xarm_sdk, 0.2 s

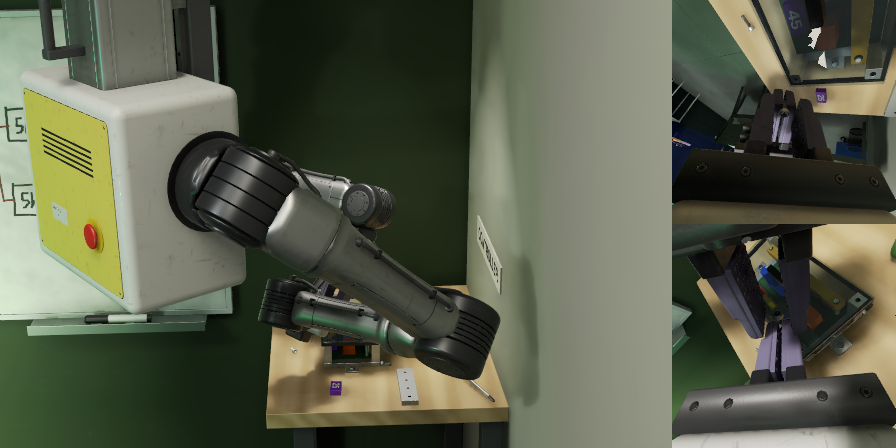R 373 71 93, 75 42 -51, 36 -91 -22, 2. L 397 74 121, -42 6 -91, 36 -91 -22, 21. Base. Camera -624 -1296 884, 56 75 -34, 80 -61 -2
right.set_servo_cartesian([373.1, 71.3, 93.1, -156.9, -56.5, 2.2])
right.set_gripper_position(21)
left.set_servo_cartesian([396.8, 74.4, 120.6, -166.1, 21.1, 26.7])
left.set_gripper_position(188)
base.move(0.0, 0.0, 0.0)

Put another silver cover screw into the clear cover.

right.set_servo_cartesian([373.3, 71.5, 93.0, -156.8, -56.5, 2.2])
right.set_gripper_position(4)
left.set_servo_cartesian([396.3, 74.3, 120.6, -166.5, 21.3, 26.6])
left.set_gripper_position(3)
base.move(-0.1, 0.0, 0.0)
